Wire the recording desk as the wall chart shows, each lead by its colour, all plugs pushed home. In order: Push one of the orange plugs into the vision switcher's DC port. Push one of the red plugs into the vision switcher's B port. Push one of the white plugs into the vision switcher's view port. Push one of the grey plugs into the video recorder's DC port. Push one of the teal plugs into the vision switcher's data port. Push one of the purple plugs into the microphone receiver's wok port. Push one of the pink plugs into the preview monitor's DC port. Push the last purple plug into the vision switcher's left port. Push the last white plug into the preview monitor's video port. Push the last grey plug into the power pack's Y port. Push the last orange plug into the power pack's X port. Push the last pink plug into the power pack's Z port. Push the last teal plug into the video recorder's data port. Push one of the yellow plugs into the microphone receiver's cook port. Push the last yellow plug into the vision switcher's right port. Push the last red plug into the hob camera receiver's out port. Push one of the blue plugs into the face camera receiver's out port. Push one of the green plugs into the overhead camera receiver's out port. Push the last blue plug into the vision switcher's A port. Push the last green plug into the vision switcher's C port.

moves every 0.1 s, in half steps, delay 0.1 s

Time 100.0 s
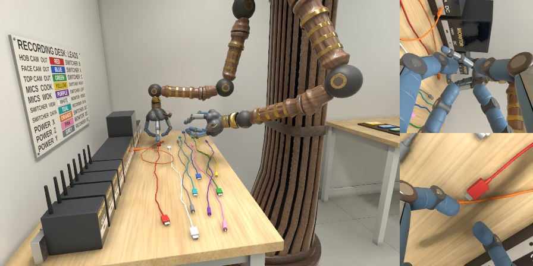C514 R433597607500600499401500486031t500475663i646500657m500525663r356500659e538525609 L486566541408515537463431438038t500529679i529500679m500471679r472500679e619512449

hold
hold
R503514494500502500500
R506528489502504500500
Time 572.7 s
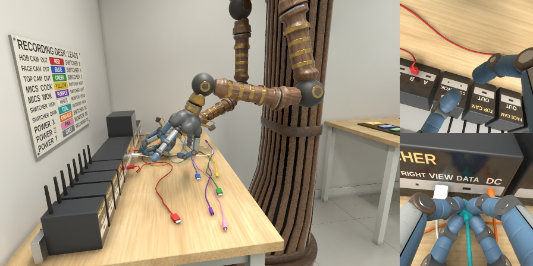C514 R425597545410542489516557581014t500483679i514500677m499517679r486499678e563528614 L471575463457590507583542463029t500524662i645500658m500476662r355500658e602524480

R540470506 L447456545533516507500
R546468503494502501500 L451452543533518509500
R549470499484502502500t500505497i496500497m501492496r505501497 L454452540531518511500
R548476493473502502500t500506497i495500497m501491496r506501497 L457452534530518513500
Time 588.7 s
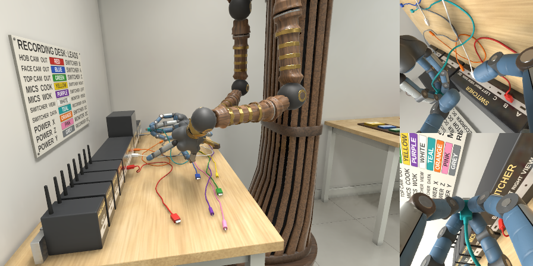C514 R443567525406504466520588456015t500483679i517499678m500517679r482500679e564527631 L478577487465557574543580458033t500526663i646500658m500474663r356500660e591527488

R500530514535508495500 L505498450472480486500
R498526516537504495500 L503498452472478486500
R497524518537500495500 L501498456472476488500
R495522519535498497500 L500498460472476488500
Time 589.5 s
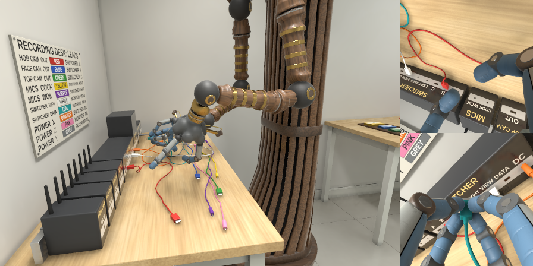C514 R440579533406523477523597507015t500483679i517499678m500517679r482500679e565527628 L478578465461587531572550452033t500526663i646500658m500474663r356500660e599526486

R491516521536494499500 L499498478472474496500
R489516521535494499500 L499496482472474500500
R485516520535494499500 L500496486473474502500
R485514522535494499500 L499494492479480503500
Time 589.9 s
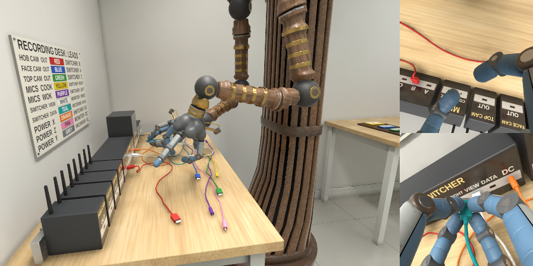C514 R437583538407531480522590537015t500483679i517499678m500517679r482500679e565527628 L477578459459591502583538459033t500526663i646500658m500474663r356500660e605524486

R483514522535494499500 L501494496486488502500
R483516520535492499500
R481516519535492499500 L502498500498498502500
R481516521535492499500
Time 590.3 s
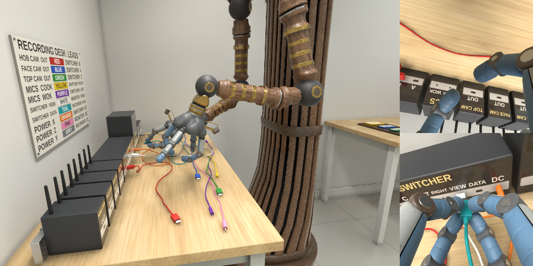C514 R433587542408536484519577561015t500483679i517499678m500517679r482500679e564528626 L477578458458591494585536462033t500526663i646500658m500474663r356500660e607524486

R479516517533492499500
R472524510523496497500
R467528503510498498500
R472524500
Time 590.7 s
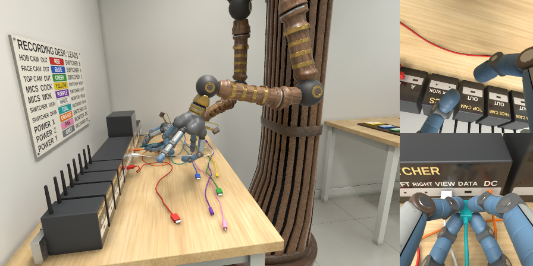C514 R428592544409539487517565574015t500483679i517499678m500517679r482500679e562528623 L477578458458591493585536462033t500526663i646500658m500474663r356500660e607524486

R482516501
R494506501500500500500
hold
hold
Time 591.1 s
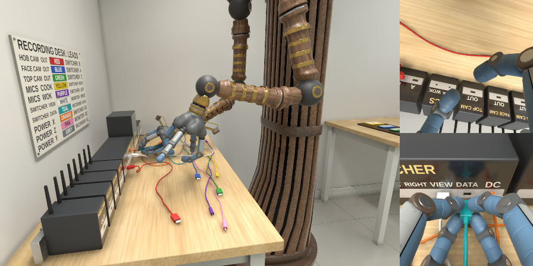C514 R424595544409540487517565574015t500483679i517499678m500517679r482500679e559528619 L477578458458591494585536462033t500526663i646500658m500474663r356500660e607524486

hold
hold
R500498502 L500498502
hold
hold
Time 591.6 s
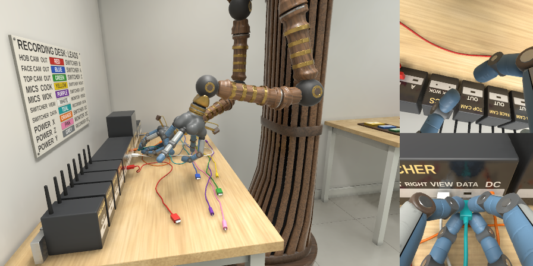C514 R424595544409540487517565574015t500483679i517499678m500517679r482500679e559528619 L477578458458591494585536462033t500526663i646500658m500474663r356500660e607524486

R494502501501500504500
R486506502501500508500
R484508502501500508500i493501497r508500496 L502498502
R488508502501500508500t500506497m500491496
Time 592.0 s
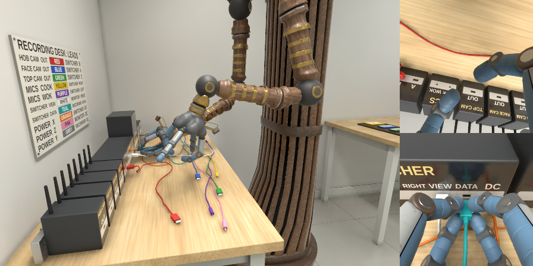C514 R422596544408537487515565574015t500483679i517499678m500517679r482500679e558528617 L477578458458591494585536462033t500526663i646500658m500474663r356500660e607524486

R494504501
Ri494500497m500492496r507500497
R500498502
hold
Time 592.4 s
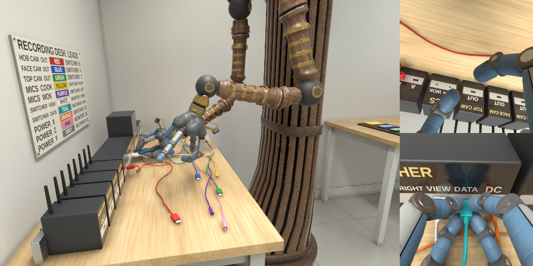C514 R420597544407534487513565575016t500483679i517500679m500518680r482500679e557528615 L477578458458591494585536462033t500526663i646500658m500474663r356500660e607524486

hold
hold
R500500500502498498500
R500502500504498499500
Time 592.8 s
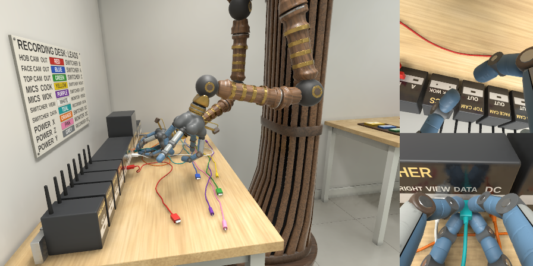C514 R420597544407534487513565575015t500483679i517499679m500517679r482500679e557528615 L477578458458591494585536462033t500526663i646500658m500474663r356500660e607524486

R496504499
R494506499
R496504501
R497500504
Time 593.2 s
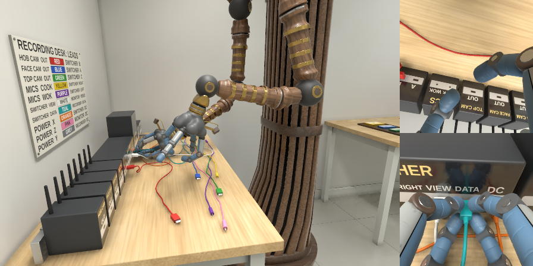C514 R419598544407535487513564576015t500483679i517499679m500517679r482500679e556528614 L477578458458591494585536462033t500526663i646500658m500474663r356500660e607524486

R498500502501500496500
R498502502501500492500
R498502502501500490500
R496502501501500492500
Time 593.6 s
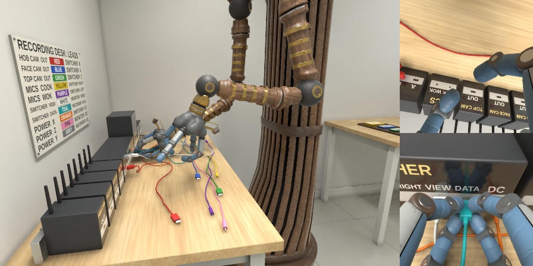C514 R419598544409539487515563576015t500483679i517499678m500517679r482500679e556528614 L477578458458591494585537462033t500526663i646500658m500474663r356500660e607524486

hold
R498502502500500498500
hold
hold
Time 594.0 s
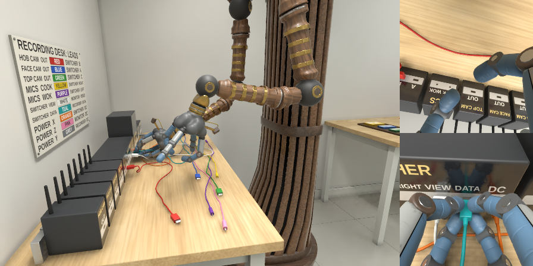C514 R418598543410541487517562577015t500483679i516499678m500518679r482501679e556528613 L477578458458591494585537462033t500526663i646500658m500474663r356500660e607524486

R499506504
R499510504
hold
R497506504
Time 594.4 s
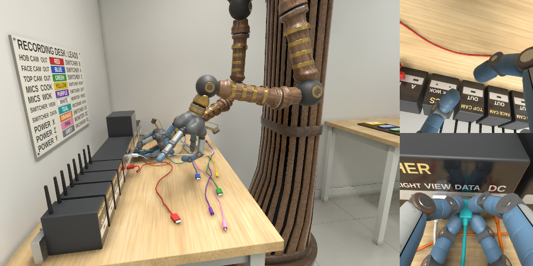C514 R419599544410541487517562577016t500483679i516499678m500518680r482501680e556528613 L477578458458591494585537462033t500526663i646500658m500474663r356500660e607524486

R493506503
hold
R494504501
hold
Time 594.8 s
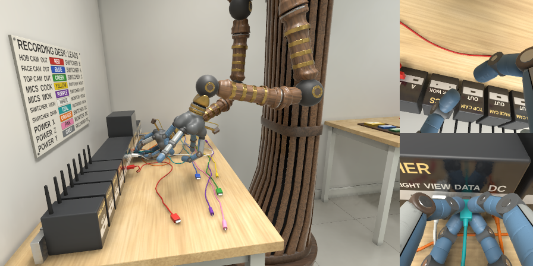C514 R418599543410541487517562577016t500483679i516500678m500518680r481501680e555528613 L477578458458591494585537462033t500526663i646500658m500474663r356500660e607524486

hold
R497504504
R501504504
hold
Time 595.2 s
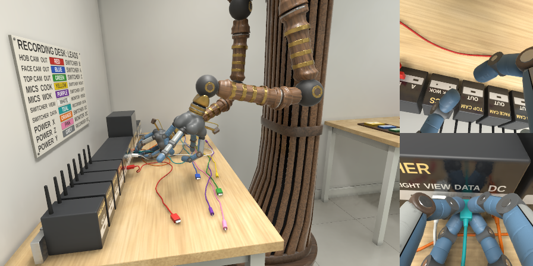C514 R418599544410541487517562577016t500483679i516500678m500518680r481501680e555528613 L477578458458591494585537462033t500526663i646500658m500474663r356500660e607524486

R497504504
R495504503
hold
R494504501
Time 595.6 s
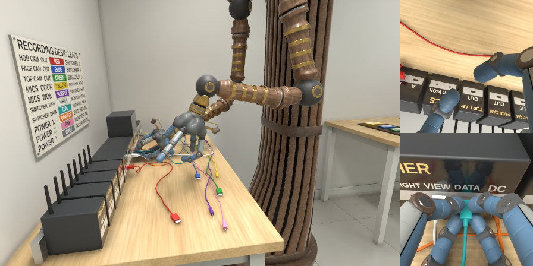C514 R418599544410541487517562577016t500483679i516500678m500518680r481501680e555528613 L477578458458591494585537462033t500526663i646500658m500474663r356500660e607524486

hold
hold
R497504504
R501504504
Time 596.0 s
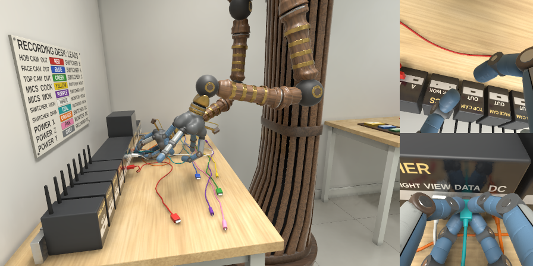C514 R418599544410541487517562577016t500483679i516500678m500518680r481501680e555528613 L477578458458591494585537462033t500526663i646500658m500474663r356500660e607524486

hold
R499504504
R495504503
hold
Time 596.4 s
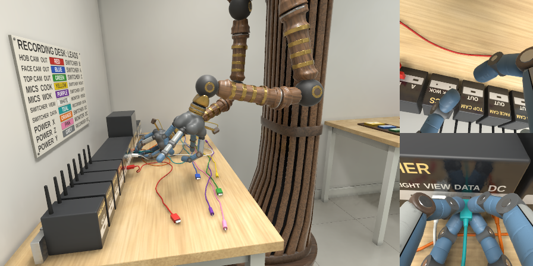C514 R418599544410541487517562577016t500483679i516499678m500518680r481501680e556528613 L477578458458591494585536462033t500526663i646500658m500474663r356500660e607524486

R493504503
hold
hold
R500502502i493500497m500490495r509499495
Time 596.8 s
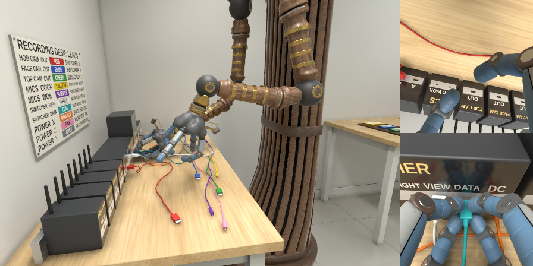C514 R418599544410541487517562577016t500483679i516500678m500518680r481501680e555528613 L477578458458591494585537462033t500526663i646500658m500474663r356500660e607524486

R506498501t500506497m500489494r510499494
R510498501t500507497i492501496m500488494r511499494
R512498504
R516494504
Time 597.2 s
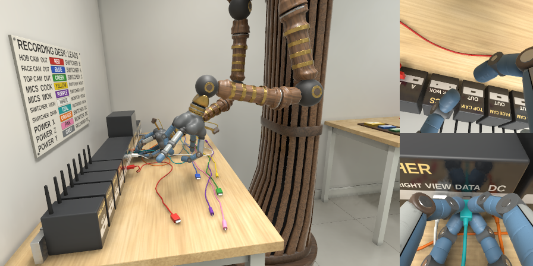C514 R419599544410541487517562577015t500483679i516500678m500518679r482501679e556528614 L476578458458591494585536462033t500526663i646500658m500474663r356500660e607524486

R518488505
R512490504
hold
hold
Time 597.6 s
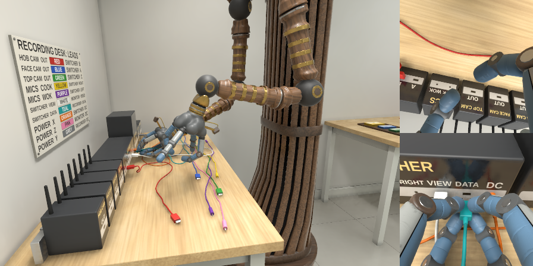C514 R422597544410541487517562577015t500483679i516500678m499517679r482501679e558528616 L477578458458591494585537462033t500526663i646500658m500474663r356500660e607524486

hold
R496498501499500510500t500507497m501490495r509499496
R493496503499498518500t500506497i493500497m501491495r508499496
R496496501
Ri494501497m500491496
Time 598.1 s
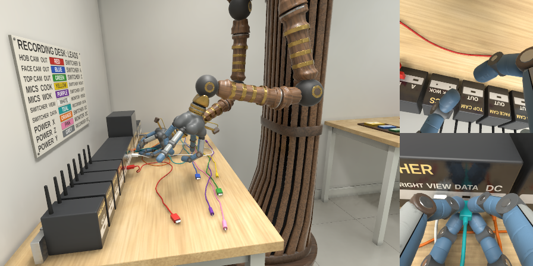C514 R420597544407535486512563577015t500483680i516499678m500517679r482500679e557528615 L477578458458591494585536462033t500526663i646500658m500474663r356500660e607524486

R502498500500500502500i494501497
Rm500492496r507500496
Rt500506497
R500500502
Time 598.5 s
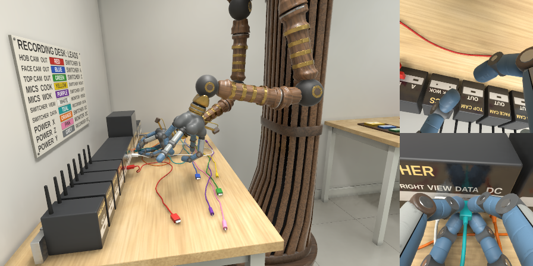C514 R420596544407534486511563577015t500483680i516499678m499517679r482500679e557528615 L477578458458591494585536462033t500526663i646500658m500474663r356500660e607524486

R498502502500498500500
R496506501
R495506503500498502500
R494506501
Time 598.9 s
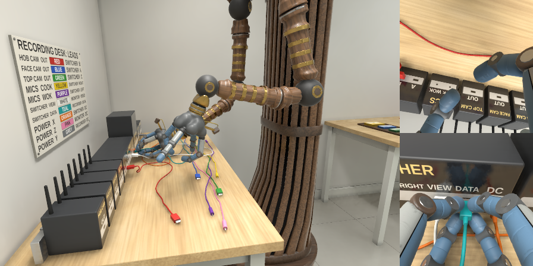C514 R420597544407534486511563577015t500483680i516499678m499517679r482500679e557528615 L477578458458591494585536462033t500526663i646500658m500474663r356500660e607524486

R494504501
R496502501
R498500502501500496500
R496502501501500492500
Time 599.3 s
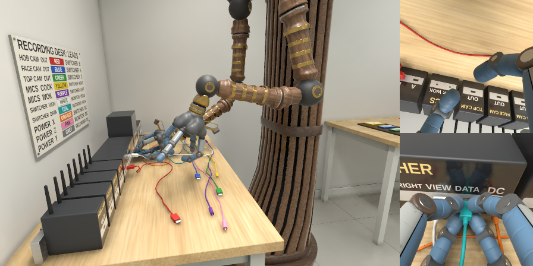C514 R419598544407533485510563577015t500483680i516499678m499517679r482500679e556528614 L477578458458591494585537462033t500526663i646500658m500474663r356500660e607524486

R495502503501500490500
R496502501501500492500
hold
R498502502500500498500
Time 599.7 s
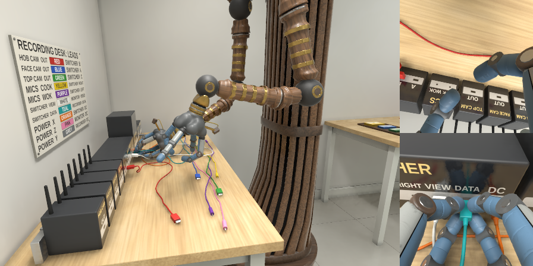C514 R418599544409539485514562577015t500483679i516499678m499518679r482501679e556528614 L477578458458591494585537462033t500526663i646500658m500474663r356500660e607524486

hold
hold
R500506502506500499500
R500508502510500499500
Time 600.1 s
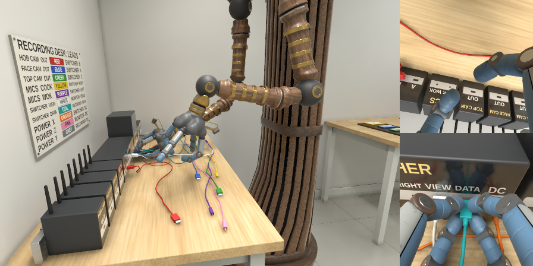C514 R418599544409539485514561578016t500483679i516500678m499518680r482501679e556528614 L477578458458591494585537462033t500526663i646500658m500474663r356500660e607524486

R498508502508500501500
hold
R495504503
R491504503
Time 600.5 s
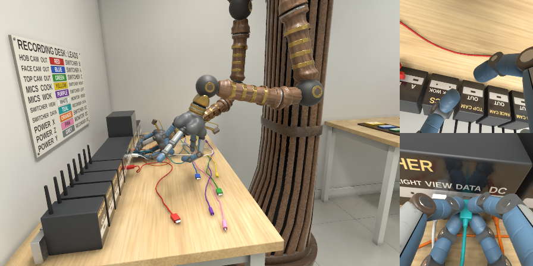C514 R418599544409539487513558580016t500483679i516500678m499518680r481501679e555528613 L477578458458591494585537462033t500526663i646500658m500474663r356500660e607524486

hold
hold
hold
R498504502t500509496i489500495m501484492r514499493
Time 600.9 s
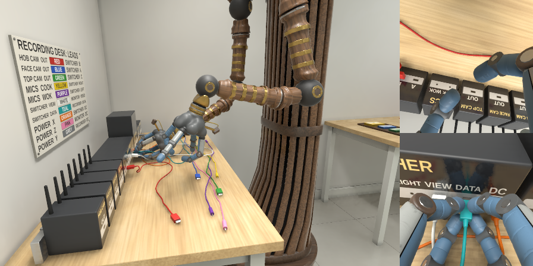C514 R418599544409539487513558580016t500484679i515500678m499519680r481501679e555528613 L477578458458591494585537462033t500526663i646500658m500474663r356500660e607524486

R500504502t500515492i481500489m501476486r523499487
Rt500518489i476500485m501471482r528499483
R499504504t500518489
Rt500518489
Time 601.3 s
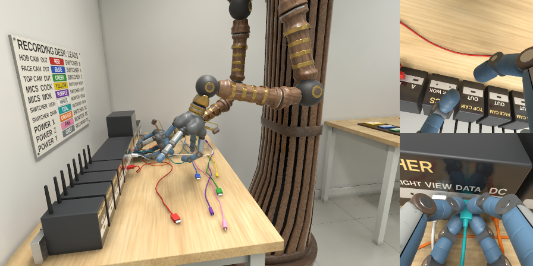C514 R418599544409539487513558580014t500484678i515500677m499518680r482502679e555528613 L477578458458591494585536462033t500526663i646500658m500474663r356500660e607524486

hold
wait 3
R498506502
R494506501
R490506502
